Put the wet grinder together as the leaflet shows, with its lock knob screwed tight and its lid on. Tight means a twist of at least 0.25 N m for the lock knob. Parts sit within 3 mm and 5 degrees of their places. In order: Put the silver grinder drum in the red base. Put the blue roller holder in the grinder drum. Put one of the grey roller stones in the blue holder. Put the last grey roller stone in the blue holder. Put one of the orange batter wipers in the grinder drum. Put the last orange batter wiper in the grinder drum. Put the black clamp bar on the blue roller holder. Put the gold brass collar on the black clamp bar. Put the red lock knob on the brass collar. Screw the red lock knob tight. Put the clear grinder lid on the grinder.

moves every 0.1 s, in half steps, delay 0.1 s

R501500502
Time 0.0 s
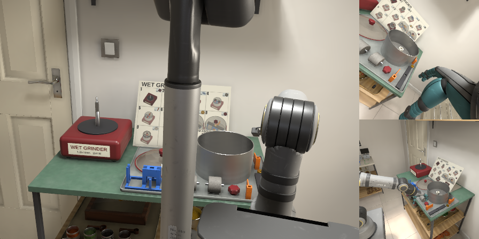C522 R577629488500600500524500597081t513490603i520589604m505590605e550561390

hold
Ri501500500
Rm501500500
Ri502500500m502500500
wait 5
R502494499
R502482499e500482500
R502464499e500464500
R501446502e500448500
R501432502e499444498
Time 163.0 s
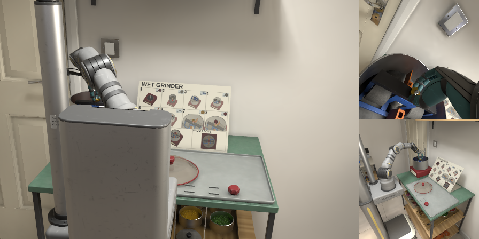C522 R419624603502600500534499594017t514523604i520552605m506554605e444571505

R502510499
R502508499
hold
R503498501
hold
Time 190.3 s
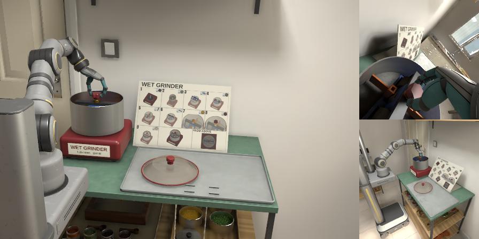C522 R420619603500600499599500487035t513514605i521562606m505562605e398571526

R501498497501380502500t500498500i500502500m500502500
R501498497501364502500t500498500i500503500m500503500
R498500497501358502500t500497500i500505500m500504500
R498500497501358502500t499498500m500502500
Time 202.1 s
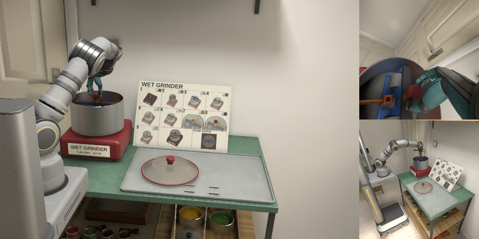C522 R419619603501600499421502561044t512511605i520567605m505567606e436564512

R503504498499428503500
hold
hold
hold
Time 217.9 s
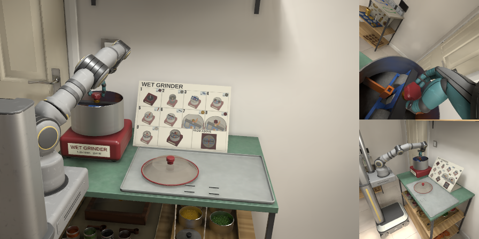C522 R419620603500600500403500523043t513511605i520567606m505567605e434577523

hold
hold
hold
R501500497t500504500i500496500m500496500
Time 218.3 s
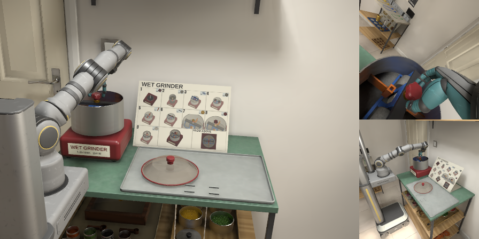C522 R420620603500600500401500517043t513511605i520567606m505567605e433580525

R502500496500502500500t500505500i500495500m500495500
R502498496500506500500t500505500i500495500m500495500
R501498497500518500500t500499500i500494500m500495500
R500498500500550500500t501502500i500498500m500499500
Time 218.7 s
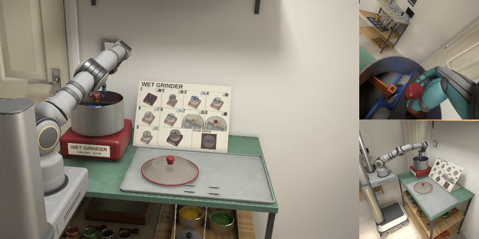C522 R420620603500600499402500519036t512514605i520563606m505563605e434579524

R500498500499586498500t501509499i500496499m500497499
R502498499499616498500t502517497i499495498m500495498
R501500497500632500500t502518496i499493498m500494498
R501500497500638500500t503518496i499491498m500493498
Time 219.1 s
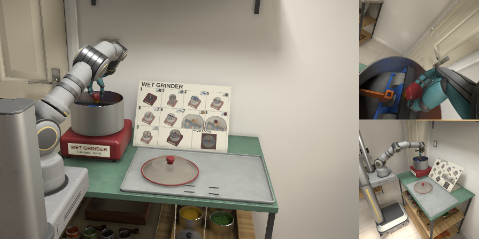C522 R420620603500600499420501560033t511515604i520561605m505561605e436567515

R501500497500640500500
R501500497502638499500
R501500497502636499500t505517496
R499498498502634499500
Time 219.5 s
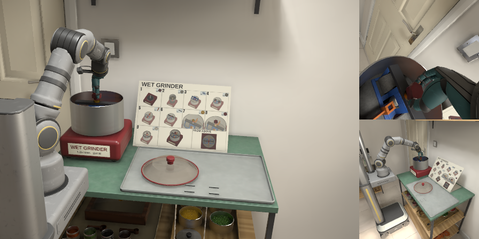C522 R420621602500600498483502598032t510516604i521562605m505561605e424552504

R497498499502634499500
R498498501501636497500e417510524
R498496501502638496500
R499496503501640494500t505515497i498489498m500491498
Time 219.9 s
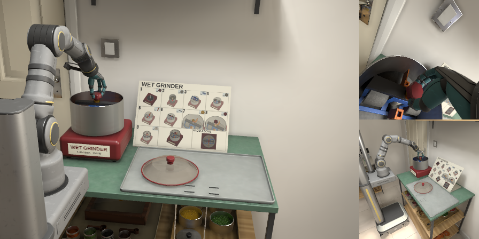C522 R420620602497600498553504585032t511517604i521562605m505562605e408550504

R499496503500642493500
R498498504500642493500
R497498502498640494500
R496498501499610496500t504518496i498492498m500494498
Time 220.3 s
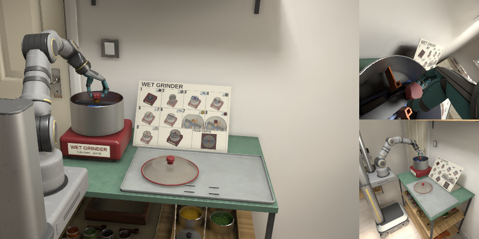C522 R420620602498600499597502524033t512515604i521561605m505560605e400558514

R496498501501568497500
R496498501499532498500
hold
hold
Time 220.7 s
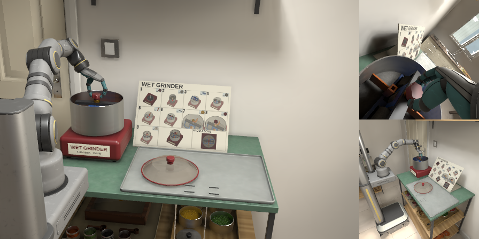C522 R420620602499600499599501486033t511516604i520562605m505561605e397570525

hold
hold
R499498503500498500500t505516497i499491499
R498498504500490500500t502507499i499496499m500497499
R498498504500454500500t500499500i500501500m500501500
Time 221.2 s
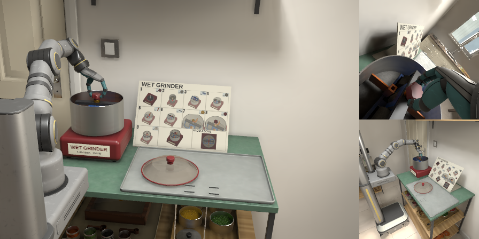C522 R420620602499600499599501485033t512516604i520562605m505561605e397571526

R498498504500414500500t500499500
R499498503501380502500t500499500i500502500m500502500
R497498499501364502500t500498500i500503500m500502500
R498498497501358502500t500497500i500504500m500503500
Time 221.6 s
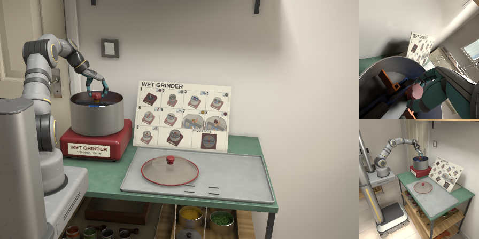C522 R420620603499600499598501520037t512514604i520563605m505563605e398561518

R498498497501356502500t500497500i500502500
R499498498503358501500t500499500i500501500m500502500
R500498500503360501500t501500500i500501500
R503496501503362501500m500501500
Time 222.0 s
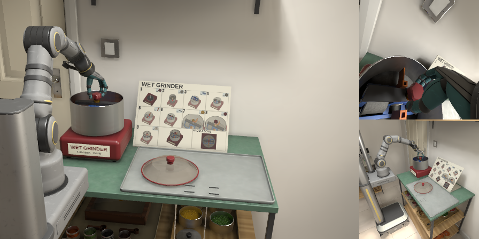C522 R419621602498600497556503583043t512511604i520566605m505566605e406551505

R504496502503364501500
R504494502504362502500e622534511
R502492503505360504500
R503490505505358507500
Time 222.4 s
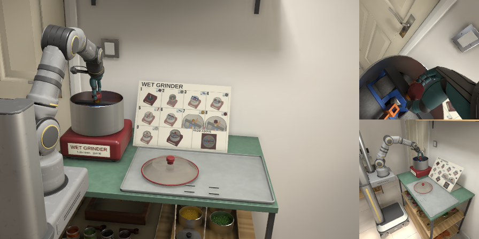C522 R419621602501600496486504599043t512511604i520567605m505567605e421551503

R503490505506356508500
R504492502503362508500
R506496501502370506500
R506500498501392504500t500501500
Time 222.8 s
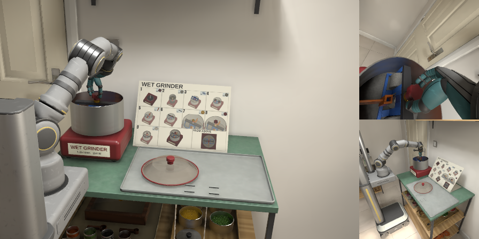C522 R419620603501600499421502561044t513511604i520567605m505567605e436564512

R505504497499428503500
hold
R502502496
hold
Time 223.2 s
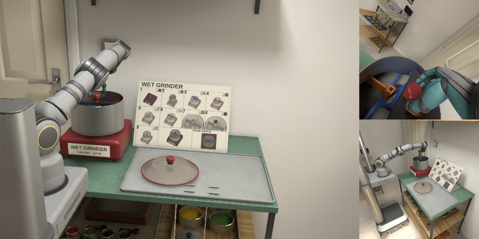C522 R419620603500600500402500519043t513511604i520567605m505567605e434579524

hold
hold
Rt500505500i500496500m500496500
R502500499500502500500i500495500m500495500
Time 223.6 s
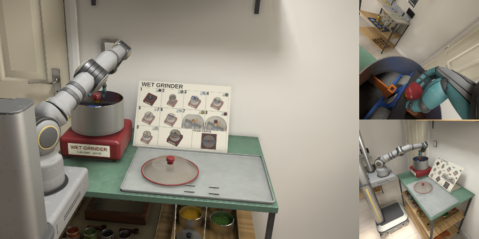C522 R420620603500600499401500517043t513511604i520567605m505567605e434580525

R502500499500508500500t500505500i500495500m500495500
R500500500500518500500t500499500i500495500m501495500
R500498500500550500500i500501500m501495500
R500498500500586500500t500505500i500499500m500499500
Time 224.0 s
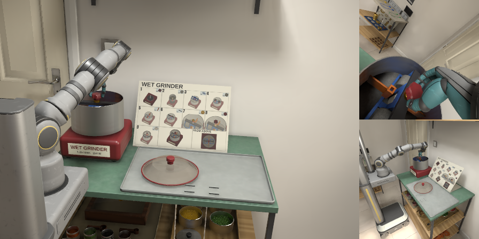C522 R419620603500600499403500522036t512513605i520562605m505561605e435578524

R501498497500616500500t501513498i500496499m499498499
R502500496500632500500t503519497i499493499m499495498
R501502494500638500500t504519496
R499502496499640498500t505519496i499492499m500493498
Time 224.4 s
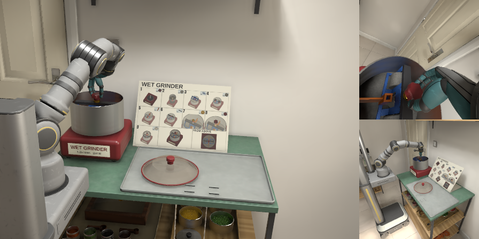C522 R420620603500600499432501573033t510515604i520561605m505560605e436563511

R498502497499640498500
R498500497502638499500t506517496m500492497
R496498498502636499500
R497498499504634499500i499491498
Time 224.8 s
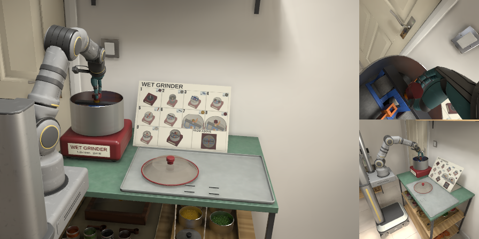C522 R420621602500600497501503600032t511517604i520562605m505561605e420551503

R496498501503636498500
R497496502502638496500
R497496502501640494500
R496496505501642494500
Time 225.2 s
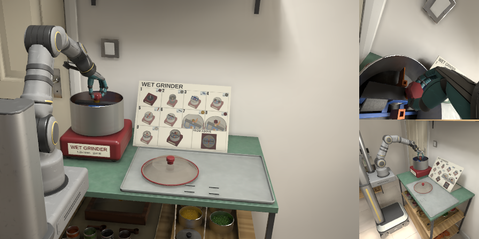C522 R420621602498600498568503574032t512517604i520562605m505561605e406551505

R496496505501642494500
R496496505501640494500
R497498502499610496500
R497498502501568497500
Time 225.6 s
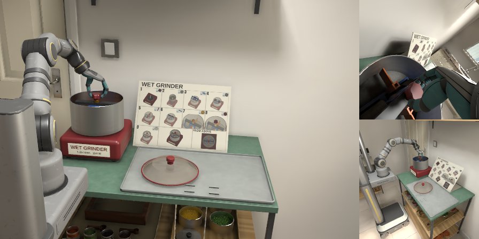C522 R420620602499600499600502506033t511516604i520561605m505561605e397562518

Rt507518496m500492498
hold
R499498503500504500500
hold
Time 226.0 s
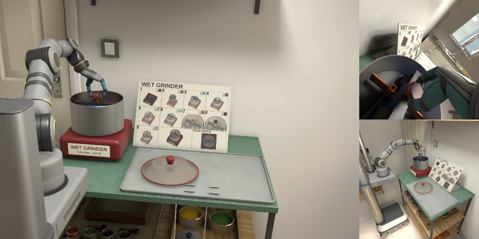C522 R420620602499600499599501486033t512516604i520562605m505561605e396571525

hold
R499498506t505515497m500493498
R500498507500492500500t502507499i500496499m500497499
R500498507500456500500t500499500i500501500m500501500
R500498507500414500500i500501500
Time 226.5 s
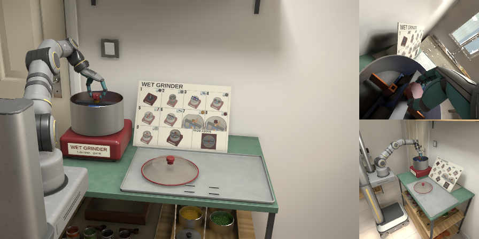C522 R420620602499600499599501486033t512516604i520562605m504561605e397571525

R501498504501380502500t501499500i500502500m500501500e525396410
R499498498501364502500t501499500i500503500m500502500
R498498497501358502500t500497500i500504500m500503500
R498498497503356501500i500502500m500503500
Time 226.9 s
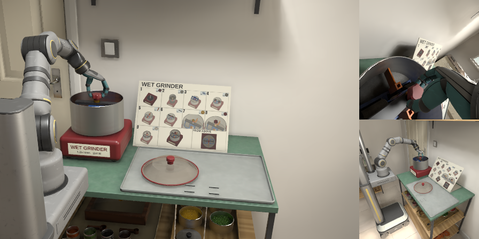C522 R420621603499600498593502538038t512513604i520564605m504563605e399558514

R499498498503358501500i500501500
R502498499503362501500m501501500
R503496501503364501500m501501500
R504496502504364502500t501500500i500501500
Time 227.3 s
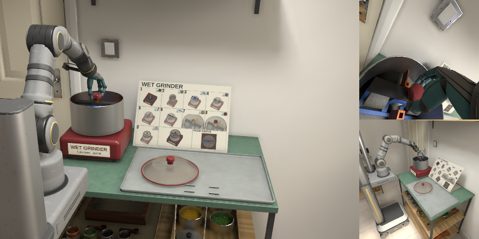C522 R419621603499600497539503592043t512511604i520566605m504566605e409550504

R504494502505362504500
R505492504505360507500
R503490505505358507500
R502490503503358508500
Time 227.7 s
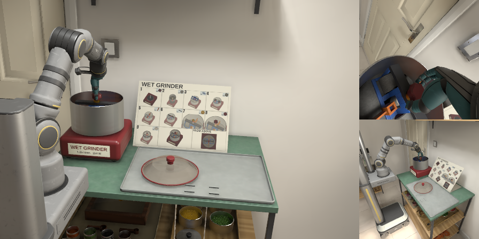C522 R419621602502600497467503594043t513511604i520567605m505567605e425553505

R504494502503364508500
R506496501502374506500t500501500
R506500498501392504500
R505504497499428503500
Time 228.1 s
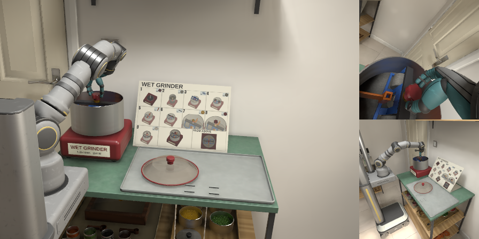C522 R419620603500600499412501547044t513510604i520567605m505567605e436569516

R504504495498460501500
hold
hold
hold
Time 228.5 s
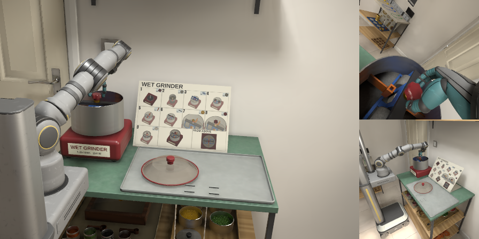C522 R420620603500600500401500517043t513511604i520567605m505567605e433580525

hold
R501500497500502500500t500504500i500496500m500496500
R501500497500504500500t500505500i500495500m500495500
R501500497500508500500t500505500i500495500m500495500
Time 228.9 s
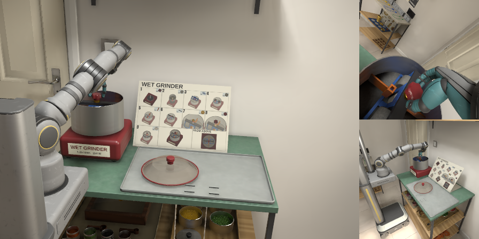C522 R420620603500600499401500517040t513513604i520565605m505565605e433580525

R500500500500518500500t500499500i500495500m500495500
R498498501500550500500t500505499i500498499m500497499
R500498500500586500500t502520495i499492498m500492497
R502498499500618500500t504534490i499487497m500487495
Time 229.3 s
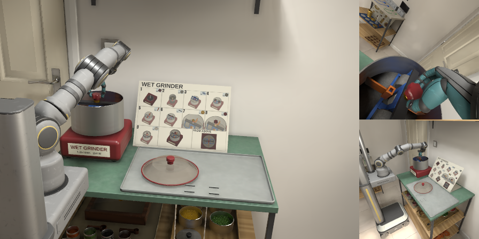C522 R419620603500600499405500531035t512514604i520562605m505561605e435576522

R501500497500636500500t505536487i498484496m499486495
R499500496499644498500t505537487i498483496m499485495
R499500498499646498500t506537486m499484494
R499500498502632499500
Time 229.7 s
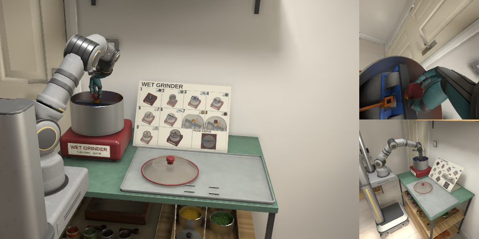C522 R420621603500600498449502586031t510516604i521561605m504560605e432558508

R499498498503614501500t508536486i497483495
R499498498503598501500
R498498501502588499500
R498498501501586497500
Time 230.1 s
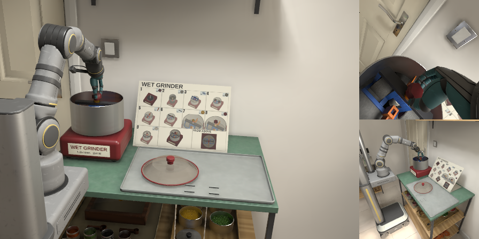C522 R420621602499600499510502599031t511517604i520561605m504560605e417550502

R498498501501584497500
R498498501501586497500
R497498502501586497500
R497498502501586497500e462526536
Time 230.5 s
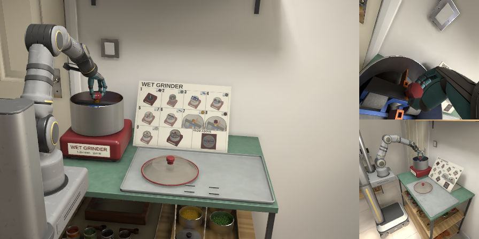C522 R420621602498600499553502584031t512517604i520562605m504560605e407549504

R497498502499586498500
R497498502499584498500
R498498504498584497500
R498498504498584497500
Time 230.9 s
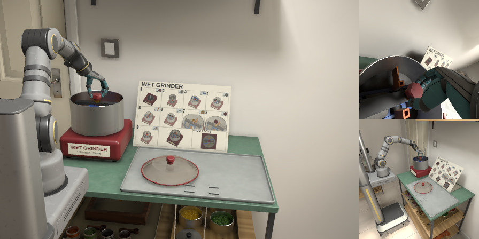C522 R420621602498600499586502552031t512517604i520561605m504560605e401554509

R498498504498586497500
R498498501499586498500
R498498501499584498500
R498498501499564498500
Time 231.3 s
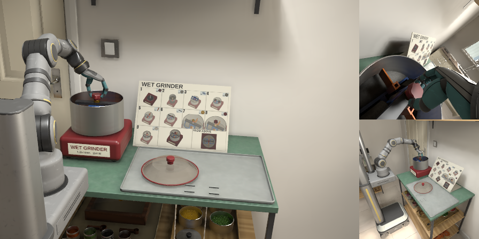C522 R420620602499600499600501508031t510517604i520561605m504560605e397563519

hold
hold
R498498501500506500500t510535486i498481495m501483494
hold
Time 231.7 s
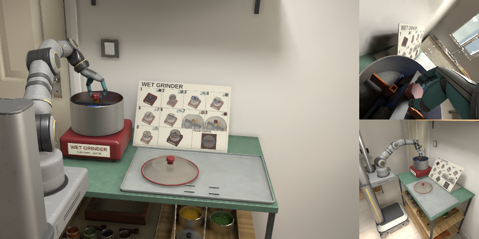C522 R420621602499600499599501486031t510517604i520561605m504560605e397571525

hold
R501500502
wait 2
R501500502
Rt509535487m500484494
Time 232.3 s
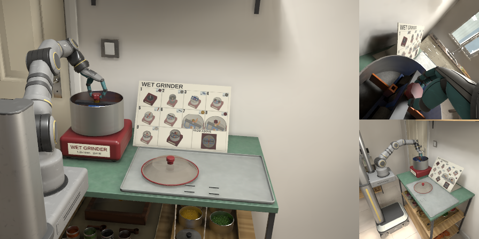C522 R420621602499600499599501485031t511517604i521561605m504560605e397571525

Rt504517496i498491498m500492498
R498498504500498500500t499500500i500501500m500500501
R499498506500470500500t500499500m500501500
R498498504500430500500t501499500i500502500m500502500
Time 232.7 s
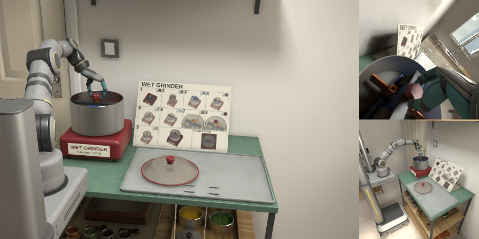C522 R420620602499600500599501486034t510515604i520562605m504561606e397571525

R499498503500390500500t501499499i500502500m500502499
R499498498500368500500t501498499i500504500m500502499
R498498497500360500500t501494500i500505500m501506500
R498500497501358502500t502496500i500503500m501504500
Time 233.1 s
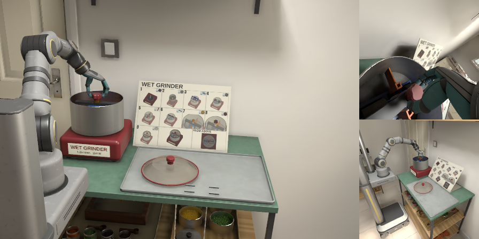C522 R420621603499600499592501540040t511512604i520565605m504564605e398559515

R496500498501358502500t501499501m501502500
R499498498501360502500
R503494501504384499500t500502500
R504494502504424499500
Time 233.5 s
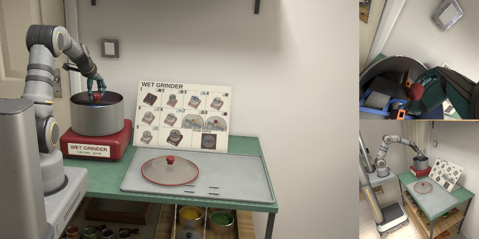C522 R419621602499600497538503592045t512510605i520567605m505567605e407550504

hold
R502496503
hold
hold
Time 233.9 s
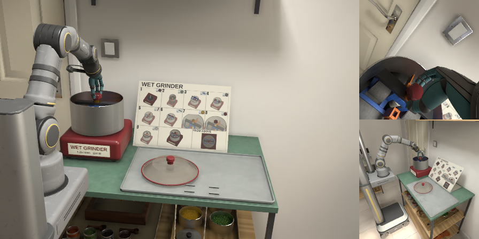C522 R419620603500600499515501599044t512511604i520567605m505567605e413549502

hold
hold
R502500499t500505500i500495500m500495500
R502500499500502500500
R502500499500508500500i500495500m500495500
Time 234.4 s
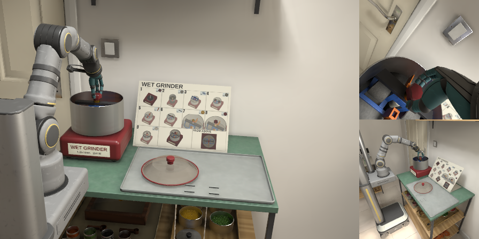C522 R419620603500600499515501599039t512513604i520565605m505565605e414549502

R502500499500516500500t500499500i500495500m500495500
R502502499500538500500t500499500i499500500m500499500
R502500499500562500500t501513498i499494499m500495498
R502500499500578500500t502527493i498487497m499488496
